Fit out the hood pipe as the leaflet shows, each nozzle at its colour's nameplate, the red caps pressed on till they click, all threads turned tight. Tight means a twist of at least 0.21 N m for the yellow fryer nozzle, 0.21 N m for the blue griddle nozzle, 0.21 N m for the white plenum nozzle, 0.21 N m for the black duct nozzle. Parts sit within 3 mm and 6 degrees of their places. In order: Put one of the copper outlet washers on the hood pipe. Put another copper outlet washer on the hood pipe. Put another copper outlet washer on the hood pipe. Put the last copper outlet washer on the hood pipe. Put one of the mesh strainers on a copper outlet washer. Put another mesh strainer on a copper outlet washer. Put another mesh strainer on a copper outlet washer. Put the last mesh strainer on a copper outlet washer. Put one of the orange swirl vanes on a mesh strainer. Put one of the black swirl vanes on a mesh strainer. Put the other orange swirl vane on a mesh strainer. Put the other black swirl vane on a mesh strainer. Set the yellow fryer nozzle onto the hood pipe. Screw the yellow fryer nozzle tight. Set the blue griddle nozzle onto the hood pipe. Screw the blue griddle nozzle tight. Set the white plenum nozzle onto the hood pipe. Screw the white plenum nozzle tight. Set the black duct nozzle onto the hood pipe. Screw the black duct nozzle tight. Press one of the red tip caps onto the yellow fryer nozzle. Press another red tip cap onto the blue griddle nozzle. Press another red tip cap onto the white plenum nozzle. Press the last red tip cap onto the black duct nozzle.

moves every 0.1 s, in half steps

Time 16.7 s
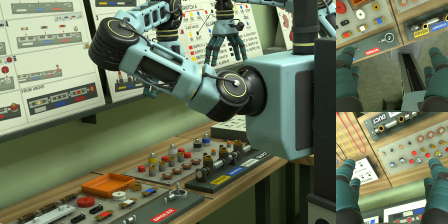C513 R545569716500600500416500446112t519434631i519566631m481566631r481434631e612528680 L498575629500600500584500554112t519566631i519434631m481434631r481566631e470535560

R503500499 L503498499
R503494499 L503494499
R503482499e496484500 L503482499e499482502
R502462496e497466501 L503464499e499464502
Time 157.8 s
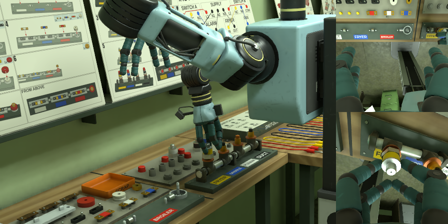C513 R528625653518598493533500595026t518478631i519520631m481507627r481492627e577571704 L484554603500600500560500580112t519566631i519434631m481434631r481566631e482514528

Rt500495500i500505500m500505501r500495501
R502500501500496500500t500491500i500509500m500515503r500486503
R502498501500478500500t500494500i500506500m500516503r500485503
R503498504502452501500t500499500m500514503r500487503
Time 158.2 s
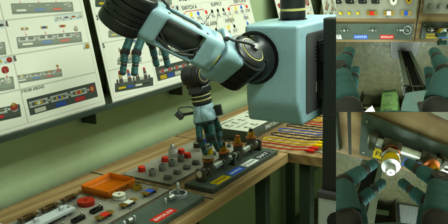C513 R528625653519598495526500597041t518471631i519527631m481520629r481479630e577571704 L484554603500600500560500580112t519566631i519434631m481434631r481566631e482514528

R503498508501418503500m500509502r500491502
R502500514501390503500
R501500516499372502500
R497500516499366502500m500502500e487472503
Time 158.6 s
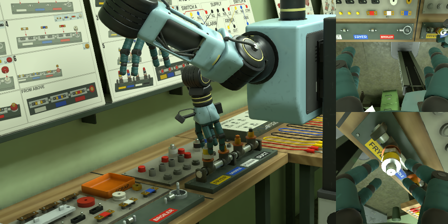C513 R528625656517598507462500592039t518472631i519528631m481527631r481473631e575569704 L484554603500600500560500580112t519566631i519434631m481434631r481566631e482514528

R493500514499364502500r500499500e491468505
R489500513499364502500e495468506
R488498510497364501500
R488498507497364501500
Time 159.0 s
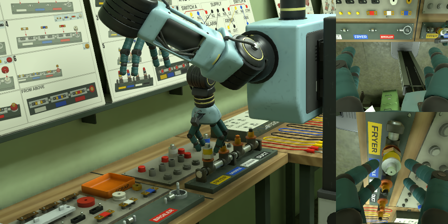C513 R525625658506599516406500535039t518472631i519528631m481528631r481472631e574563705 L484554603500600500560500580112t519566631i519434631m481434631r481566631e482514528

R485498504497364501500
R484500501497364501500
R484500497498364499500e510474512
R486500493496364498500e512472512
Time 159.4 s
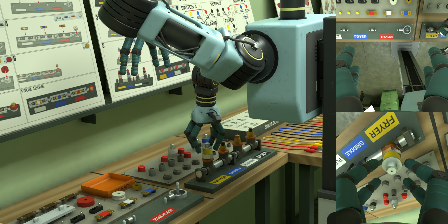C513 R522625658495599514407500464039t518472631i519528631m481528631r481472631e576560707 L484554603500600500560500580112t519566631i519434631m481434631r481566631e482514528

R487498489496364498500
R489498486499364497500
R493500483499364497500
R495500482499364497500
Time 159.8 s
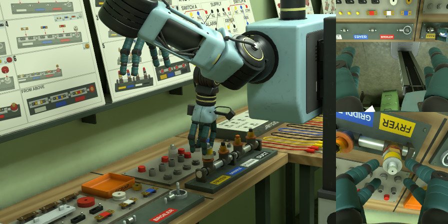C513 R519625655488599504472500404039t518472631i519528631m481528631r481472631e577556708 L484554603500600500560500580112t519566631i519434631m481434631r481566631e482514528

R500500482499364497500e503484504
R503498481499364497500e497480501
R506498483501364498500
R511500483501364498500
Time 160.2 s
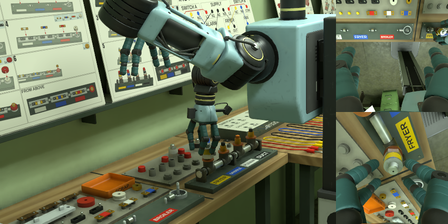C513 R520625652491599494552500414039t518472631i519528631m481528631r481472631e577553708 L484554603500600500560500580112t519566631i519434631m481434631r481566631e482514528

R514500485501364498500
R516500486501364498500
R518498491503364499500e489490495
R521498494502364501500e489486495
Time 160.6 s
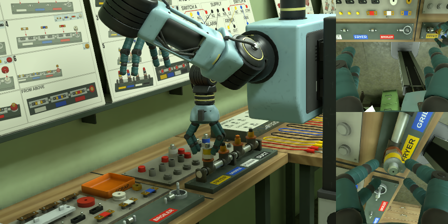C513 R522625650498600491598500479039t518472631i519528631m481528631r481472631e576552708 L484554603500600500560500580112t519566631i519434631m481434631r481566631e482514528

R521500499502364501500
R521500502502372501500
R515500501502410501500
hold
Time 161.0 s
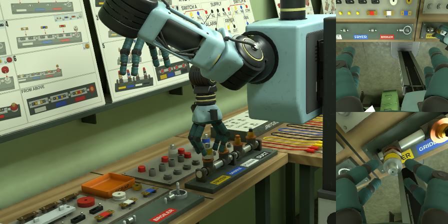C513 R525625650504600492589500545039t518472631i519528631m481528631r481472631e575551707 L484554603500600500560500580112t519566631i519434631m481434631r481566631e482514528

R504500500500484500500
hold
R502498501
hold
hold
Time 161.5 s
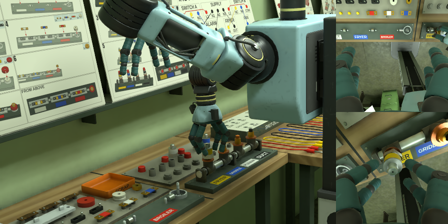C513 R525625650504600492588500548039t518472631i519528631m481528631r481472631e575551707 L484554603500600500560500580112t519566631i519434631m481434631r481566631e482514528

Rt500510500i500490500m500489500r500510500
Rt500506499i500491498m500491498r500509498
Rt500503500i500497500m500497500r500504500
Rt500504500m500496500r500504500
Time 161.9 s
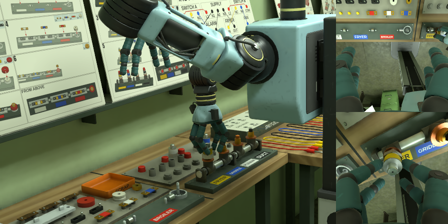C513 R525625650504600492588500548028t518478631i519523631m481521630r481479630e575551707 L484554603500600500560500580112t519566631i519434631m481434631r481566631e482514528

Rt500508498i500488497m500489497r500511497
R503500499500504500500t500514495i500477492m500479492r500521492
R501500498502518501500t500516493i500473488m500477489r500523489
R497498496502538501500t500514494i500476490m500486494r500514493
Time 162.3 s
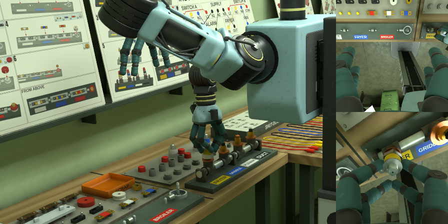C513 R525625650504600493590500543022t518482630i519520631m481506625r481494626e575551707 L484554603500600500560500580112t519566631i519434631m481434631r481566631e482514528

R493498496500574500500t500515495i500477491m500492497r500508497e500500500
R487498496500606500500t500513496i500479492m500494498r500506498
R485498499500628500500t500510497i500483494m500498500r500502500
R483498503500636500500t500511497i500482494m500497499r500503499
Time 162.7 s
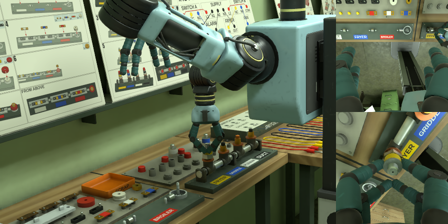C513 R523625650500600492600500492023t518481630i519521631m481506626r481494627e575551707 L484554603500600500560500580112t519566631i519434631m481434631r481566631e482514528

R483498507500640500500i500481493r500504498
R484500510500640500500m500496498e502504501
R487500514502640501500
R490500515502640501500t500510497i500483495m500498500r500502500
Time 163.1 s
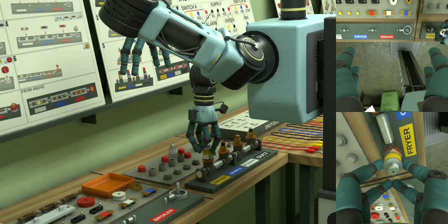C513 R520625652493600496552500414023t518482631i519521631m481506627r481494627e576553708 L484554603500600500560500580112t519566631i519434631m481434631r481566631e482514528

R494498517502640501500t500508497i500484495m500499500r500501500
R497498519499640502500i500486495m500501500r500499500
R502500519499640502500t500507498i500487496m500501500r500499500e503512499
R506500519500640500500i500488496m500502500r500498500e501512498
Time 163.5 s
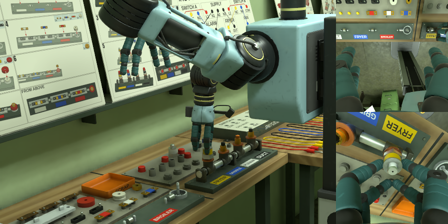C513 R520625655492600502470500404024t518481631i519521631m481508627r481492627e576555708 L484554603500600500560500580112t519566631i519434631m481434631r481566631e482514528

R509500518500640500500i500487496m500501500r500499500e501514498
R513500515502640501500t500509498i500486496m500499500r500501500e499514497
R516500512502640501500t500509497i500485495r500502499e501516498
R517500511500640500500e504516500
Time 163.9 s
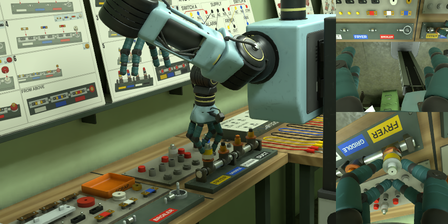C513 R522625658496600508409500458023t518480631i519520631m481508627r481492627e577557708 L484554603500600500560500580112t519566631i519434631m481434631r481566631e482514528

R519500507500640500500i500487496r500501500
R521500503500640500500t500509497i500488496
R521500499500640500500
R519500494500640500500e504520497
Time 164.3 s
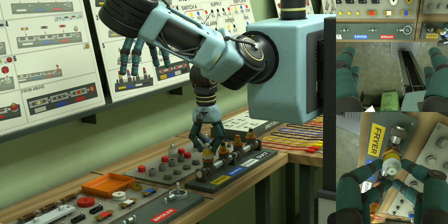C513 R525626658503600507408500540024t518480631i519520631m481508627r481493627e578561707 L484554603500600500560500580112t519566631i519434631m481434631r481566631e482514528

R518500491501640498500
R515498487501640498500m500501500r500499500
R512500484500640500500
R509500482502640501500
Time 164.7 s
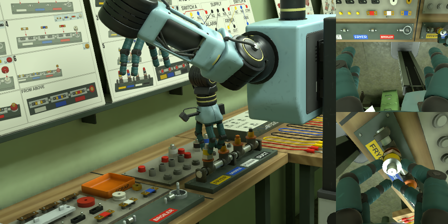C513 R528626655508600502469500595023t518480631i519520631m481508627r481492627e578565707 L484554603500600500560500580112t519566631i519434631m481434631r481566631e482514528

R504500482500640500500m500499500r500501500e506520496
R502500483500632500500t500510497i500487496
R500500487500594500500i500486495m500498499r500502499
R502500492500550500500
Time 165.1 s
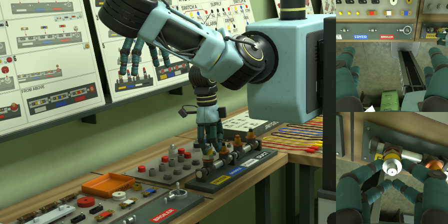C513 R527626652508600497537500593023t518481631i519520631m481508627r481493627e579569706 L484554603500600500560500580112t519566631i519434631m481434631r481566631e482514528

Ri500487496
Rt500506498i500491497m500504501r500496501
Rt500504499i500494498m500507502r500493502
hold
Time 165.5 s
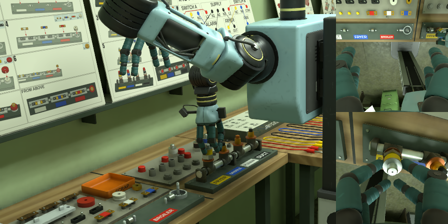C513 R527626652508600497541500591024t518480631i519521631m481511628r481489628e579569706 L484554603500600500560500580112t519566631i519434631m481434631r481566631e482514528

Rt500502500i500497500m500501501r500499501
Rt500501500i500499500m500496499r500504499
Rt500498500i500502500m500497499r500503499
Rt500496500i500504500m500501499r500499499
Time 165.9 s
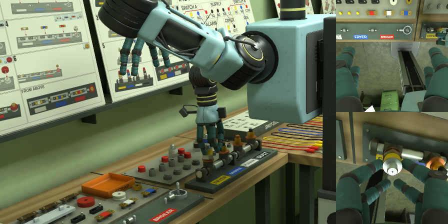C513 R527626652508600497540500591028t518479631i519523631m481510628r481490628e579569706 L484554603500600500560500580112t519566631i519434631m481434631r481566631e482514528

Rt500491500i500508500m500511501r500489501
Rt500493500i500506500m500514502r500486502
R503498504500488500500t500497500i500503500m500513503r500487503
R504498506500466500500m500509502r500491502
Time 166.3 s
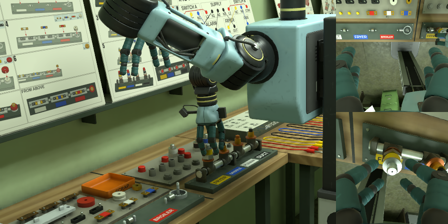C513 R528626652508600497537500593040t518472631i519528631m481523630r481477630e580569706 L484554603500600500560500580112t519566631i519434631m481434631r481566631e482514528

R505498509500434500500i500499500
R505500513500402500500r500497501
R501500516500378500500e491474505
R497500519500366500500m500501500
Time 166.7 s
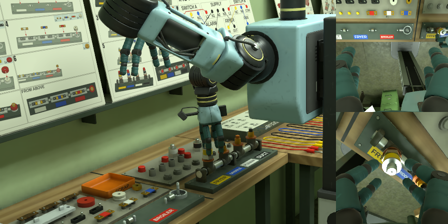C513 R528626655508600502479500598039t518472631i519528631m481527631r481473631e579567706 L484554603500600500560500580112t519566631i519434631m481434631r481566631e482514528

R493498519500360500500r500499500
R492498516500360500500
R489498513500360500500
R486498511500360500500e496474505
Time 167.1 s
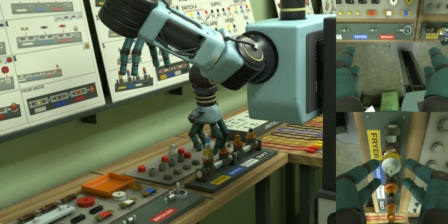C513 R526626658505600507418500558039t518472631i519528631m481527631r481472631e578563707 L484554603500600500560500580112t519566631i519434631m481434631r481566631e482514528

R483500507500360500500e496474505
R483498503500360500500e493476501
R483498498500360500500e496478503
R483498494500360500500e494482499
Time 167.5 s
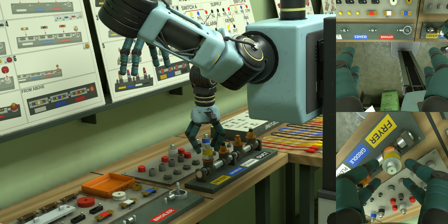C513 R523626658498600508403500477039t518472631i519528631m481527631r481472631e577559707 L484554603500600500560500580112t519566631i519434631m481434631r481566631e482514528

R485498490500360500500e494482499
R486500487500360500500e496484500
R490500484500360500500e496484500
R494500481499360502500e499486502
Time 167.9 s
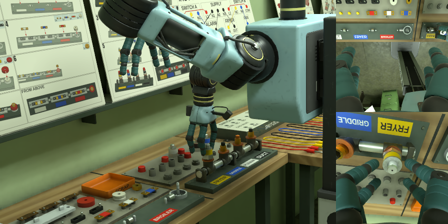C513 R519626656493600503462500407039t518472631i519528631m481527631r481472631e576555707 L484554603500600500560500580112t519566631i519434631m481434631r481566631e482514528

R498498481499360502500e499484502
R501498480500360500500
R505498480500360500500
R510498480500360500500
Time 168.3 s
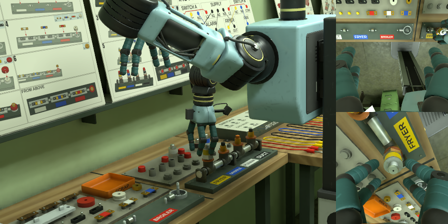C513 R519626652493600496544500410039t518472631i519528631m481527631r481472631e576553707 L484554603500600500560500580112t519566631i519434631m481434631r481566631e482514528

R515498483500360500500
R518500486500360500500e495490497
R520500490500360500500e495488497
R521500494500360500500e495490497
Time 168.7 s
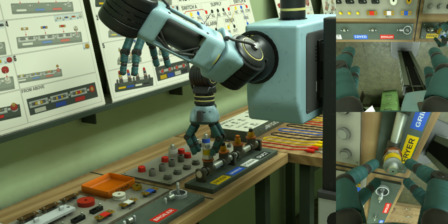C513 R522626650497600493593500464039t518472631i519528631m481527631r481472631e575552707 L484554603500600500560500580112t519566631i519434631m481434631r481566631e482514528

R521498497500360500500e495490497
R521498502498362499500e496494498
R518498504498386499500e496492498
R512500503500430500500
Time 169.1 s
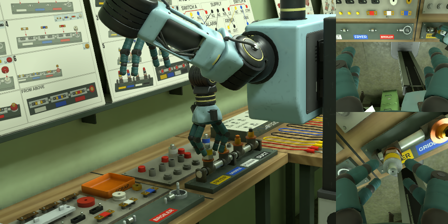C513 R525626650504600493588500547039t518472631i519528631m481527631r481472631e574550707 L484554603500600500560500580112t519566631i519434631m481434631r481566631e482514528

hold
hold
hold
hold
Rt500505500i500494500m500490500r500510500
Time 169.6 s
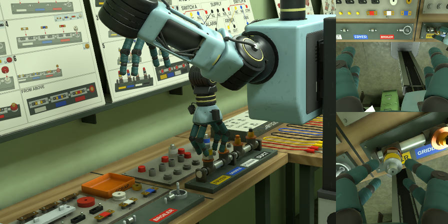C513 R526626650505600493584500554039t518472631i519528631m481527631r481472631e574550707 L484554603500600500560500580112t519566631i519434631m481434631r481566631e482514528

hold
Rt500506500i500494500m500495500r500505500
Rt500506500i500494500m500496500r500504500
Rt500503500i500498500m500499500r500501500
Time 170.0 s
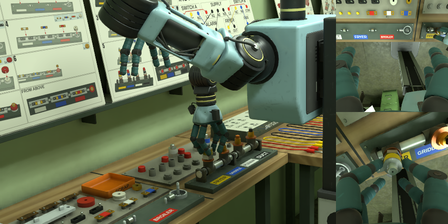C513 R526626650505600493584500554026t518480631i519522632m481519631r481481631e574550707 L484554603500600500560500580112t519566631i519434631m481434631r481566631e482514528

R503498499500504500500t500505498i500490497m500492498r500510497
R499500497500518500500t500510496i500481493m500483494r500518493
R497500496499538502500t500513494i500477490m500480491r500521491
R491498496499574502500t500511496i500479492m500487494r500513494
